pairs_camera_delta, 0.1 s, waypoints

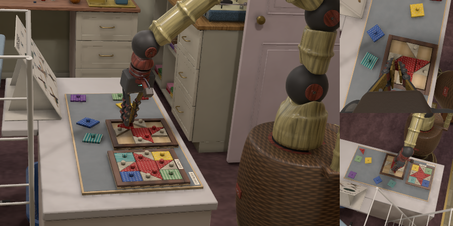R -129 13 1783, -22 75 62, 88 -13 46, 9. Camera 795, 8 -92 -39

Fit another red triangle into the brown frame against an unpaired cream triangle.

position x=+0 y=+0 z=+1 rotation rx=-0.1 ry=-0.4 rz=+0.1 grip=-1
